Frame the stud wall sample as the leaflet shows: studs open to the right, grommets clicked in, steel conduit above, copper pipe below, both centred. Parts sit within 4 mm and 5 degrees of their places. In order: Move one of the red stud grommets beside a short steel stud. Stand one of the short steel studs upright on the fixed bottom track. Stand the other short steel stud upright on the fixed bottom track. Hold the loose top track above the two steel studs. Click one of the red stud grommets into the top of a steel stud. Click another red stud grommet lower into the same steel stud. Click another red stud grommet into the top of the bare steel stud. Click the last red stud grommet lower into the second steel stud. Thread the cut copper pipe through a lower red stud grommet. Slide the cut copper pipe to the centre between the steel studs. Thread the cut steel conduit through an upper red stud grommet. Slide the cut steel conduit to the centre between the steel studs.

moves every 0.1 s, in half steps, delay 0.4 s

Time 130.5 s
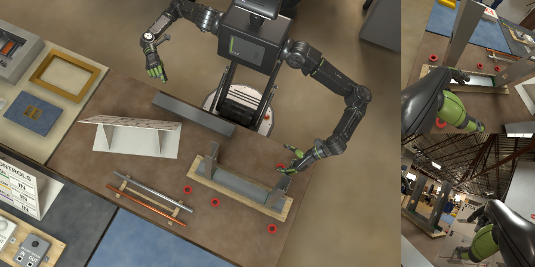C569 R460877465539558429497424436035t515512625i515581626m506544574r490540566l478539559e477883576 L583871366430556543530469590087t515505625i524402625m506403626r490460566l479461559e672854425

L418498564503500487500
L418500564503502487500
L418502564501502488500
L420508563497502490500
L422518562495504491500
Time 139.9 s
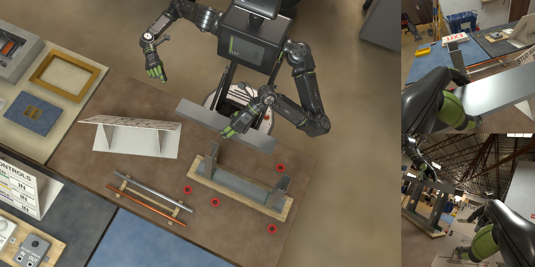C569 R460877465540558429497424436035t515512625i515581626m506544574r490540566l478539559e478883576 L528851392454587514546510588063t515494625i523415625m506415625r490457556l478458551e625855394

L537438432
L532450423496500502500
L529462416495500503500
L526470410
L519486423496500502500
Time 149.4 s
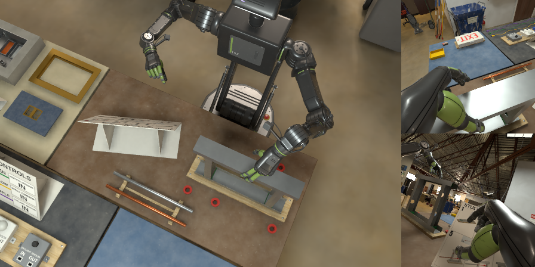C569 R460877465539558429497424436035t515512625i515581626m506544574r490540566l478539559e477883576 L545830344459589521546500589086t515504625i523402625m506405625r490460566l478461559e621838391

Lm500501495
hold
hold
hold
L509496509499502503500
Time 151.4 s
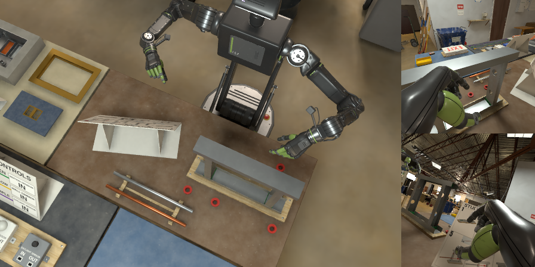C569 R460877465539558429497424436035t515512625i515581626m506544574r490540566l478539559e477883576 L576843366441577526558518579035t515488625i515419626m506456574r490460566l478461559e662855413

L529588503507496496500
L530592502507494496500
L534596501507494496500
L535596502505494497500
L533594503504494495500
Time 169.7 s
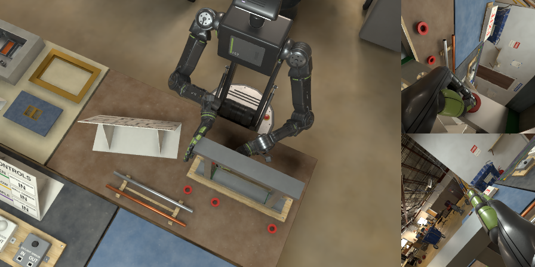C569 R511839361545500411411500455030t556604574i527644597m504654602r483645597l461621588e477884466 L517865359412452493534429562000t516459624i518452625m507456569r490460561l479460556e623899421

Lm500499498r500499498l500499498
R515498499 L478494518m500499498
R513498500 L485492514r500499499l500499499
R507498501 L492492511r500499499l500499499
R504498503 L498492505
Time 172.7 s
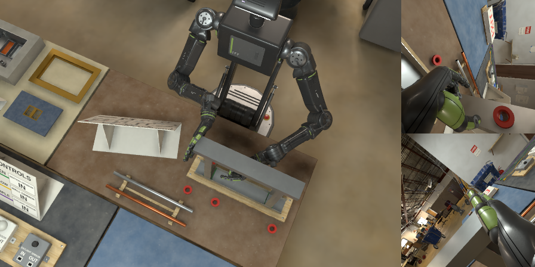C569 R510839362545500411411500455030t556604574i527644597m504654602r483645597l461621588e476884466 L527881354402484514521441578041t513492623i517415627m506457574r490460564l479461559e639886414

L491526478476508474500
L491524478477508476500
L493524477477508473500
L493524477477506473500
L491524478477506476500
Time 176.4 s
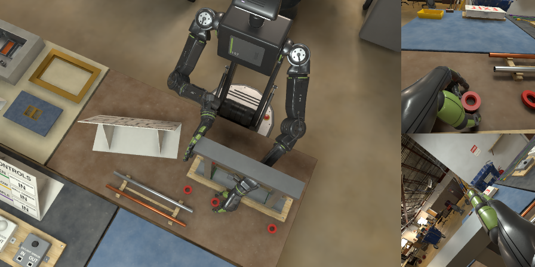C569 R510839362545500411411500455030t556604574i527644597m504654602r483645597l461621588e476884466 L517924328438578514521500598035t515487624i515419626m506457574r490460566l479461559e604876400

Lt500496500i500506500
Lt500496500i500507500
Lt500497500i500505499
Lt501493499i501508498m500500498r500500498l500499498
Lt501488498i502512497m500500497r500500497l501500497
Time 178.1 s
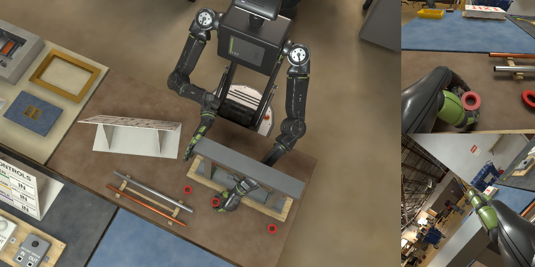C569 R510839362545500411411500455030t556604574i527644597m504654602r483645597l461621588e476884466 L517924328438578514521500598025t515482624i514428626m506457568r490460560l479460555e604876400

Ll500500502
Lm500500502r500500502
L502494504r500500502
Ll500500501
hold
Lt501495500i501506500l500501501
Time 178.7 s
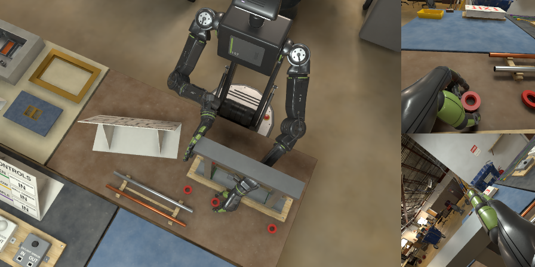C569 R510839362545500411411500455030t556604574i527644597m504654602r483645597l461621588e476884466 L517924328438578514521500598033t514487624i514420626m506457573r490460564l478460557e604876400

L499496503
Lt500495500i500506500
Lt500496500i500507500
Lt500496500i500506500
Lt500499500i500503499
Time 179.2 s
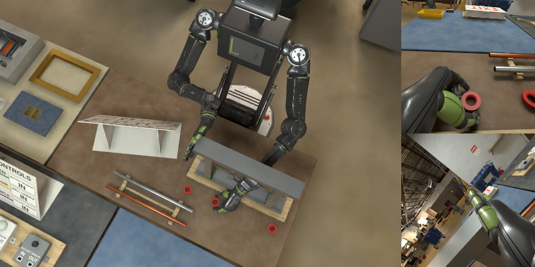C569 R510839362545500411411500455030t556604574i527644597m504654602r483645597l461621588e476884466 L517924328438578514521500598030t515485624i515423626m506457574r490460566l478461559e605875400

Lt500495499i500506498m500500499r500500499l501500499
Lt501490498i501510497m500500497r500500497l501500497
Lt501487498i501512498
Lm500500497r500500497
Lm500500497r500500497l501499497
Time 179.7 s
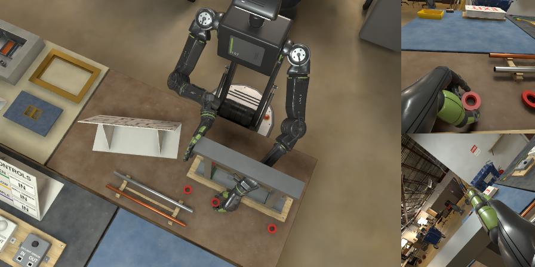C569 R510839362545500411411500455030t556604574i527644597m504654602r483645597l461621588e476884466 L517924328438578514521500598025t515482625i515428626m506457574r490460566l478461559e605875400

Lt500490498i501510498m500500497
Lt500494499i501506499m500500497r500500497
L500494504t500495499i501505499m500500497r500499498l500499498
L500484504m500499498
L502472504
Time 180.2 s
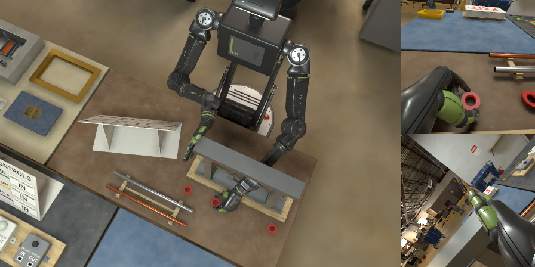C569 R510839362545500411411500455030t556604574i527644597m504654602r483645597l461621588e476884466 L517924328438578514521500598023t515481624i515429626m507457569r490460561l479461555e605875400

L502458504501498502500
L504450507504492503500
L504454512510484506500
L505462513514478511500
L504468516517474511500
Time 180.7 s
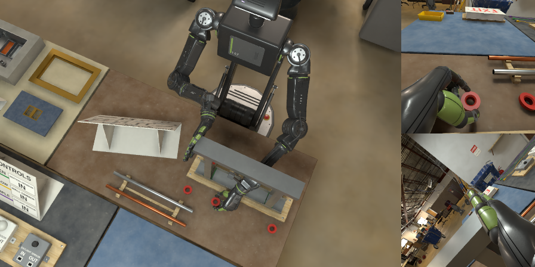C569 R510839362545500411411500455030t556604574i527644597m504654602r483645597l461621588e476884466 L517920328438577514521500598024t515481624i515428625m507456566r490459559l479459553e606875400

L505470515519472511500
L506470517520472512500
L507474519520474512500
L508480521522478513500
L509482522525480514500
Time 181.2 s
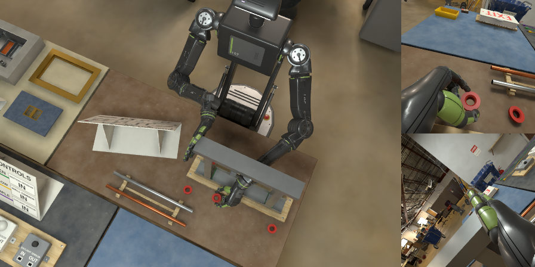C569 R510839362545500411411500455030t556604574i527644597m504654602r483645597l461621588e476884466 L518909330430571510503489599024t515481624i515428625m507456566r490459559l479459553e612874399

L509486527529484512500e512500501
L510488529529486512500e513498500
L512490528530488514500i501506499m500500501l500500501
L512492528531488516500
L510492529531488516500
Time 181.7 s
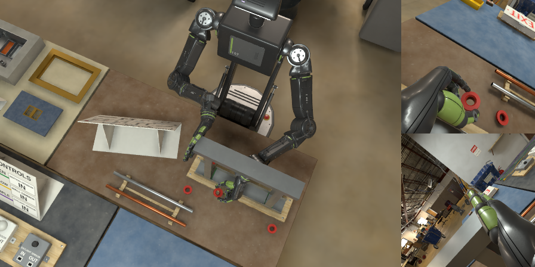C569 R510839362545500411411500455030t556604574i527644597m504654602r483645597l461621588e476884466 L520903335420560507483467593024t515481624i515428625m507456566r490459559l479459553e616876401

L513492529530488514500r499499500
L513494529531490513500
L511494530531490513500
L510492529530488514500
L513492529531488516500
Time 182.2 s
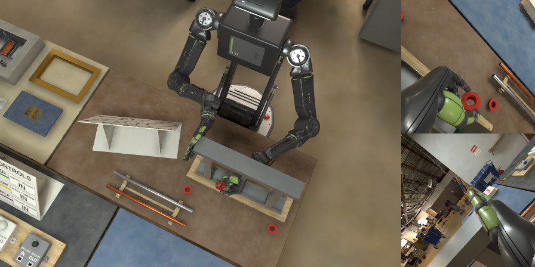C569 R510839362545500411411500455030t556604574i527644597m504654602r483645597l461621588e476884466 L523901342411545512479439576024t515481624i515429625m507456567r490459559l479459554e620877402

L513492529531490516500
L511494530530490514500
L511494530530488514500
L511492530530488514500
L511492530531488516500
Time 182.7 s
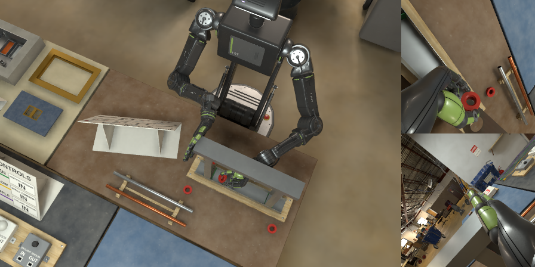C569 R510839362545500411411500455030t556604574i527644597m504654602r483645597l461621588e476884466 L526899350405528512482417552024t515481624i515429625m507456567r490458559l478459554e625880405

L509494531531488516500
L510494533530490514500
L509492531530490514500e519508515
L501492529526490511500e513508512
L490494525519492511500e500510509
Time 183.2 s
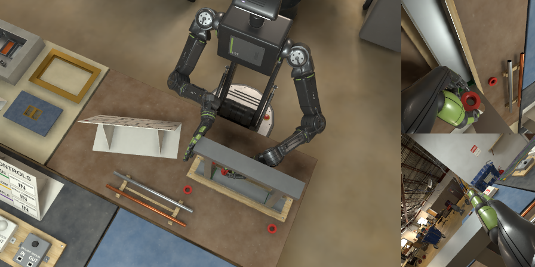C569 R510839362545500411411500455030t556604574i527644597m504654602r483645597l461621588e476884466 L529897357401512506490403523024t515481624i515429625m507456567r490458559l478459554e630884409

L479496520510496506500
L475498513
L484498508
hold
hold
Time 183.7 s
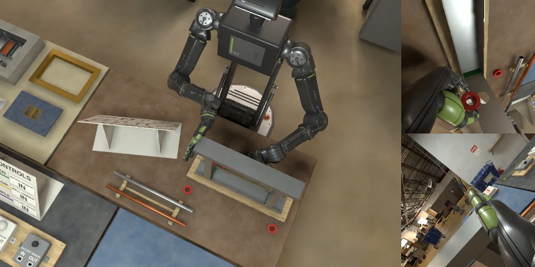C569 R510839362545500411411500455030t556604574i527644597m504654602r483645597l461621588e476884466 L529895364400500498500400500024t515481624i515429625m507456567r490458559l478459554e634887413

Lt501494499m500500499l500500499
L498498501
L496500500
L492502497501502502500
L489504492
L485508488503502501500
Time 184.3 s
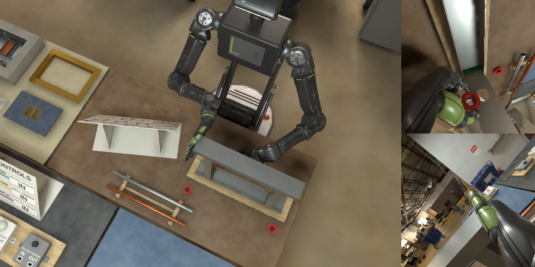C569 R510839362545500411411500455030t556604574i527644597m504654602r483645597l461621588e476884466 L527895365400500498500400499024t515481624i515429625m507456566r490458559l478459554e632888413

L483508489
L485506488501500502500
L488504490
L489504492
L493502495
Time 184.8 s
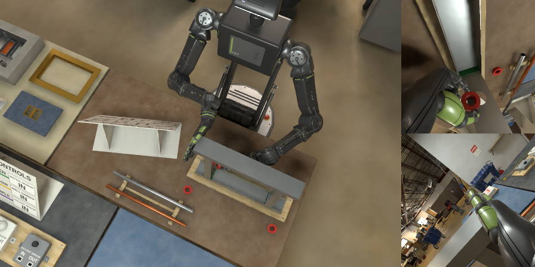C569 R510839362545500411411500455030t556604574i527644597m504654602r483645597l461621588e476884466 L524898362400499499501400498024t515481624i515429625m507456566r490458559l478459553e629888412

L495500498
L493498499
L490498498
L491498500
L492498502
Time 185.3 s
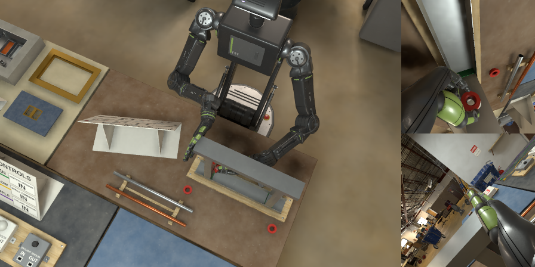C569 R510839362545500411411500455030t556604574i527644597m504654602r483645597l461621588e476884466 L521899359400498499502400498024t515481624i515429625m507456566r490458559l478459553e625888411

L493496499
L495496498
L495498498500498500500
L495498498500496500500
L496498502500490500500
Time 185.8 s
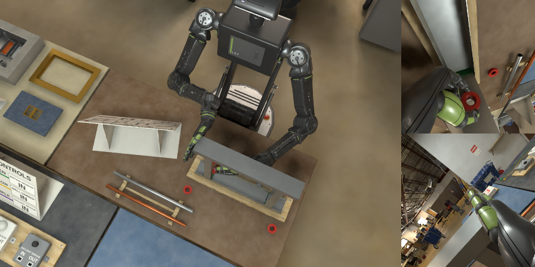C569 R510839362545500411411500455030t556604574i527644597m504654602r483645597l461621588e476884466 L519899359400498499502400498024t515481624i515429625m507456566r490458559l478459553e622888410

L496498506500484500500
L498498510500480500500
L499498512500478500500
L500496513500484500500
L499496512500490500500
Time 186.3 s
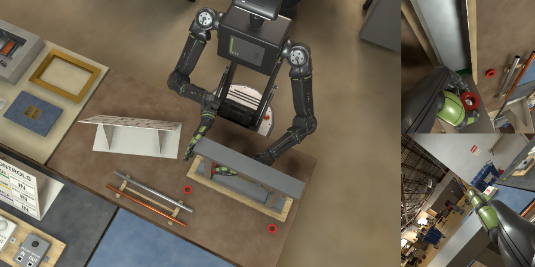C569 R510839362545500411411500455030t556604574i527644597m504654602r483645597l461621588e476884466 L518899358400498494502400497024t515481624i515429625m507456566r490458559l478459553e622889410

L498498510498494501500
L497498508
hold
Lt500493500i500506499
Lt500492499i500508498m500500499r500500499
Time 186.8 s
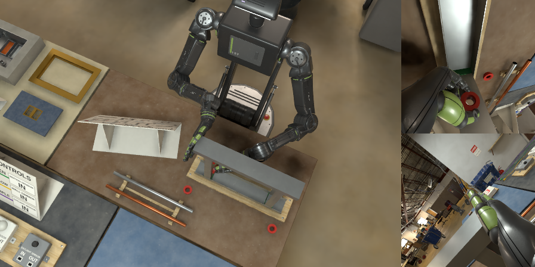C569 R510839362545500411411500455030t556604574i527644597m504654602r483645597l461621588e476884466 L518899360402498479502400498024t516481624i516429625m507456566r490458559l478459553e624892414

Lt500491499i500509498m500500498r500499498l501499499
Lt500489498i500511498m500499498l500499498
L497498504500504500500i501511498m500499498r500499498
L499500503500506500500t500488498
hold
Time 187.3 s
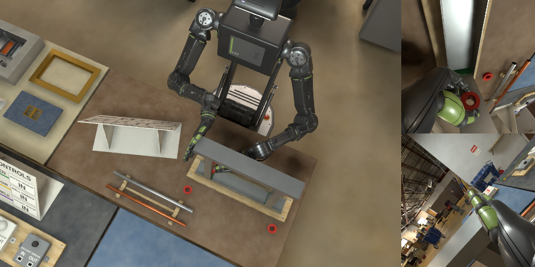C569 R510839362545500411411500455030t556604574i527644597m504654602r483645597l461621588e476884466 L518899360402498478502400498023t516481624i516429625m507456565r490458559l478459553e624892414

L497500504
L496500505
hold
L496498505
hold
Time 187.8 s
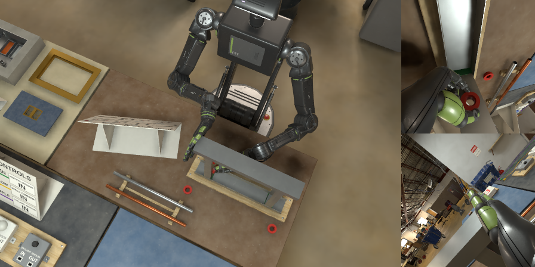C569 R510839362545500411411500455030t556604574i527644597m504654602r483645597l461621588e476884466 L518900360402498481502400498024t516481624i515430625m507455563r490457557l478458551e624891414

hold
L497498504
L499498503t500491499i501507499r500500499
Lt500497500i500503500
Lt500501500i500499500r500500501
Lt500503500i500497500r500500501
Lt500505500i500494500
Lt500507500i500489500m500501505r500500502l501502502
Lt499505500i499488500m500500506r500503504l500501503
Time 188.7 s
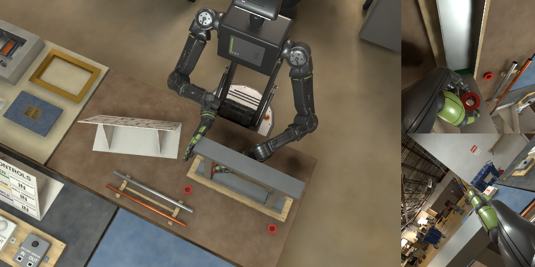C569 R510839362545500411411500455030t556604574i527644597m504654602r483645597l461621588e476884466 L518900360402498481502400498025t516482625i516430626m507455563r490457556l478458551e624891414

Lt499501500i499489500m500500506r500502506l501502506
Li499492500m500500506
Lr500500504l501500502
Lt500501500i499495499m500501504l500500502
L501498502t500502500r500500502
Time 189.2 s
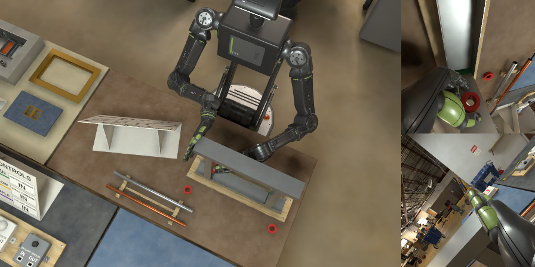C569 R510839362545500411411500455030t556604574i527644597m504654602r483645597l461621588e476884466 L518900360402498481502400498037t515489625i516419625m507455568r490459560l478460553e624891414

L504498500r500500502l500501502
L510498497i499501500
L515496495i500504501l501500501
L513498498i501505501
L507498501
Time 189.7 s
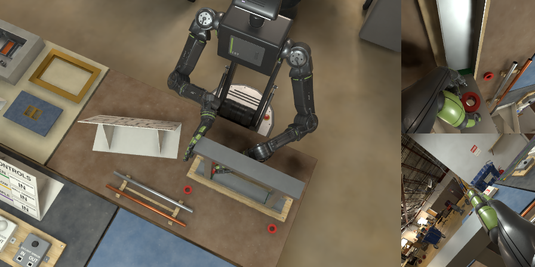C569 R510839362545500411411500455030t556604574i527644597m504654602r483645597l461621588e476884466 L518900360402498481502400498040t515489625i515412625m507456574r490460565l478461558e624891414

hold
Li500501500
hold
L499498503
Lt500497500i500505500
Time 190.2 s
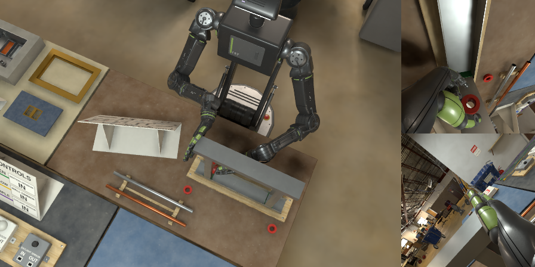C569 R510839362545500411411500455030t556604574i527644597m504654602r483645597l461621588e476884466 L521900358402498481502400498039t515490625i515416626m507456574r490460566l479461559e626891414

Lt500496500
Li500505500
Lt500497500i500505500
Lt500496500i500505500
Li500505500
Lt500496500i500505500
Lt500495500i500505500
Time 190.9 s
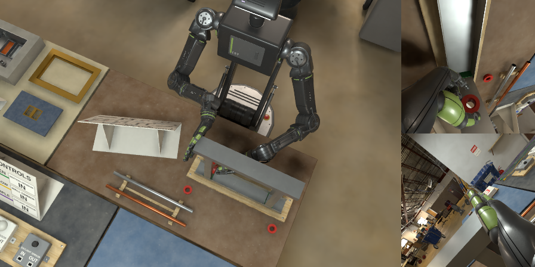C569 R510839362545500411411500455030t556604574i527644597m504654602r483645597l461621588e476884466 L521900358402498481502400498032t515486625i515422626m507456574r490460566l479461559e626891414

Li500505500
Lt500495500i500506500
Lt500495500i500506500
Lt500495500i500506500
Lt500495500i500506500
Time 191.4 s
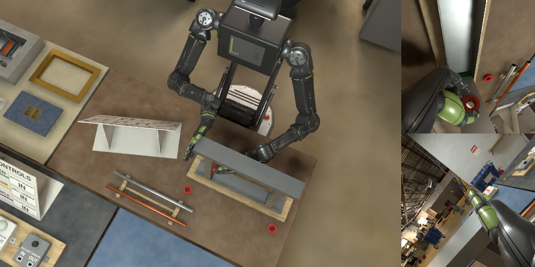C569 R510839362545500411411500455030t556604574i527644597m504654602r483645597l461621588e476884466 L521900358402498481502400498023t515481625i515429626m507456574r490460566l479461559e626891414

Lt500494500i500506500
Lt500494500i501506500
Lt500494500i501506500
Lt500494500i501506500
Lt500494500i501506500
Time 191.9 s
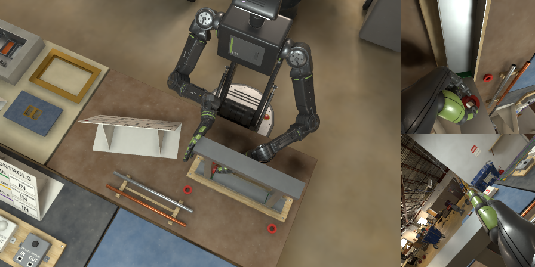C569 R510839362545500411411500455030t556604574i527644597m504654602r483645597l461621588e476884466 L521900358402498481502400498012t515474625i515438626m507456574r490460566l479461559e626891414

Lt500494499i501505499
Lt500494499i500504499
Lt500495500
hold
Lt500495500
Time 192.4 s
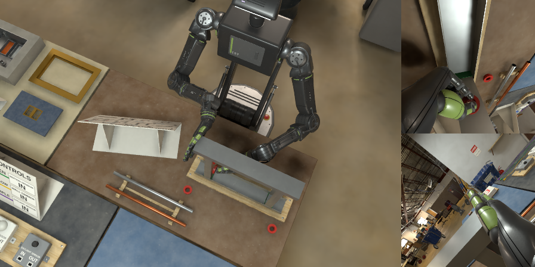C569 R510839362545500411411500455030t556604574i527644597m504654602r483645597l461621588e476884466 L521900358402498481502400498000t515465625i517446626m507456574r490460566l479461559e626891414

L492498506t501489496i502511496m500500499r500500499
R501498502 L485498510t501484494i503517494m500500497r500500497l500500497
L483496511t500494498i501508498l501500497
R501496502 L485496510t501497499i501505499m500500497r500500497
R503496501 L486498512t501489496i502511496m500500497r500500497l500500498
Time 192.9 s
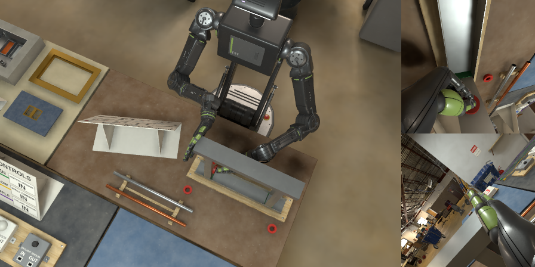C569 R510839362545500411411500455030t556604574i527644597m504654602r483645597l461621588e476884466 L520900359402498481502400498000t515459625i517448626m507456574r490460566l479461559e626891414

L482496514500502500500t503473487i505526486m500500497
R503498501 L476496514t501487496i501509497r500499498l500499499
L474496515t501482493i502514494
R504498503 L472496516t503469485i505526485m500500499r500499499l500499499
L470494515t503472488i504523488r500499499
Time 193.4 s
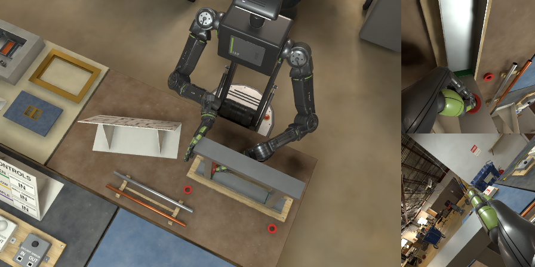C569 R511839361545500411411500455030t556604574i527644597m504654602r483645597l461621588e476884466 L518900360402498480502400498000t515461625i517451625m507456569r490460562l479461556e624892414

R504498500 L470494515t501476490i502518491
L470494515t502480493i502512494
Lt501486496i500506498m500500501
Lt507454472i508536473m499500500
R504498503 L474492515i508535474m500499498r500500498l500500499
